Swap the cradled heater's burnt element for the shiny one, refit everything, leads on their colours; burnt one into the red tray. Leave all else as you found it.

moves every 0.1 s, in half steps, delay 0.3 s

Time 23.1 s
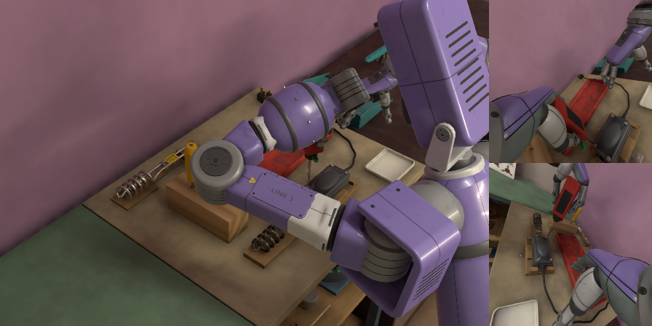C540 R580736574499600500402500481096t515488623i521606624m504606625r487607622e674702565 L544717532500600504543504410035t513476624i519427625m504425625r487434621e492689468

hold
hold
hold
L500510500
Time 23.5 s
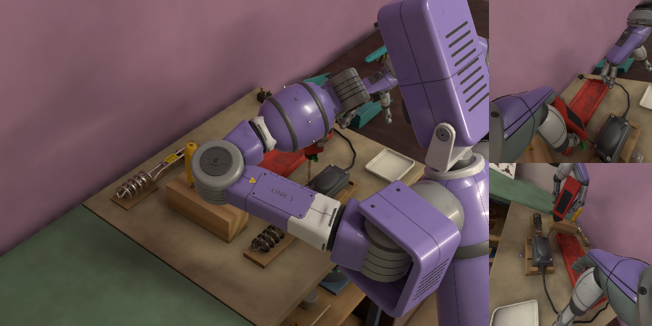C540 R580736574499600500402500481096t515488623i521606624m504606625r487607622e674702565 L544717532500600504543504410035t513476624i519427625m504425625r487434621e492689468

hold
hold
L500512500
hold
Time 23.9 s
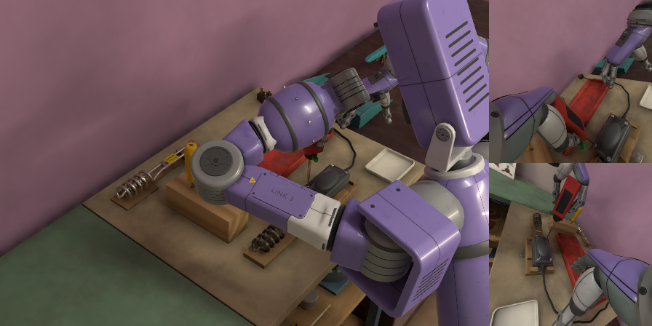C540 R580736574499600500402500481096t515488623i521606624m504606625r487607622e674702565 L544717532500600504543504410035t513476624i519427625m504425625r487434621e492689468

Lt507444466
hold
L500510500
hold
